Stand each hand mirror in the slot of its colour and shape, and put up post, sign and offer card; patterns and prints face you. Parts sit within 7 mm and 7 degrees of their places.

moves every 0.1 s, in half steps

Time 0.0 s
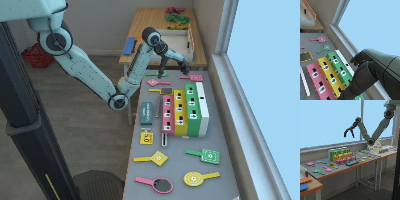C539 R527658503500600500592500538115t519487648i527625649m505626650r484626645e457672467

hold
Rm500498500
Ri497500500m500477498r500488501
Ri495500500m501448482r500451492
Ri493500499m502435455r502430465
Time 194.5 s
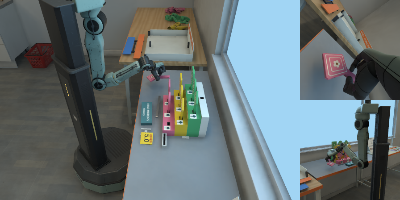C539 R517727598538592505535480591007t522537629i525572631m508554576r487552567e412715568

R491480458520530504500
R491482458518532505500
R492480459517532503500
R490482460519532502500
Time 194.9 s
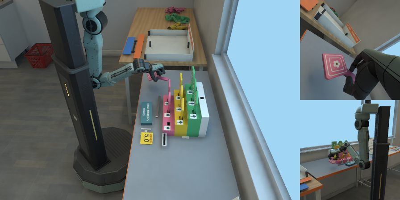C539 R515722589537592510556469576007t522537629i525572631m508554576r487552567e404714570

R490482460519532502500
R493482461519532502500
R493484461519532502500
R492484459519532502500
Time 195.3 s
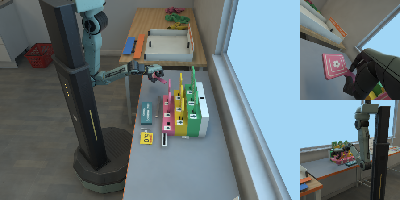C539 R513719581538591515574460555007t522537629i525572631m508554576r487552567e397712575

R494482459518532501500
R494484459518532501500
R496484458518532501500
R498484457517532499500
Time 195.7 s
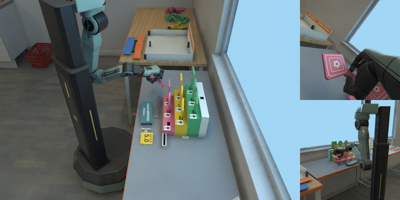C539 R512715571542589518584454529007t522537629i525572631m508554576r487552567e392711580

R497486455517532499500
R496488453517532499500
R497488451517532499500
R499488450517532499500
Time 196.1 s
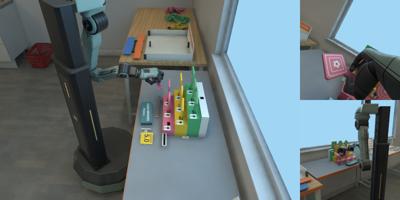C539 R512712561548586520587451501007t522537629i525572631m508554576r487552567e390709586

R500490447518532496500
R499490445518532496500
R498492444518534496500
R500492443518532496500
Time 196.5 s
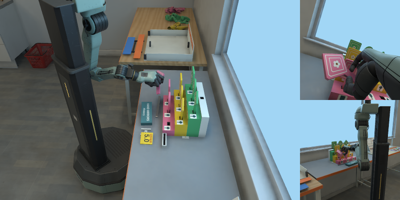C539 R512709548555581519582450472007t522537629i525572631m508554576r487552567e390708591

R501492440518532496500
R499492436518532496500
R499494436519532493500
R501494436519532493500
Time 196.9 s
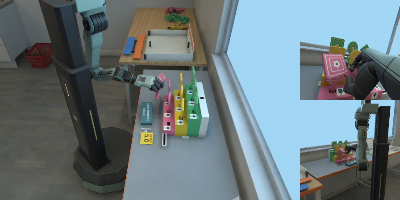C539 R512708534563576517570454446007t522537629i525572631m508554576r487552567e394709593

R500494434519530493500
R500496434520530491500
R501500436520530491500
R503498435520530491500
